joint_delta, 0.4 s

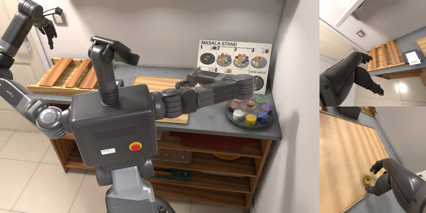R joints 67 82 -87 109 70 -37 15, 421 -380 49, -2 -1 -100, 94 33 -3, 46, tips 15 16 125, 24 78 125, 6 77 125, -10 40 66, -21 39 60. L joints 112 45 -65 90 79 -102 41, 494 242 465, 0 0 -100, -100 2 0, 96, tips 15 12 123, 21 -106 124, 4 -106 125, -13 -107 122, -28 -104 102. Torso joints 342. Base. Camera -759 -54 1053, 74 -12 -66, -20 -98 -5

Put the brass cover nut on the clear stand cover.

R498502499500499503500499t500500500i500500500m500499500r500500499l501500499 B500500500
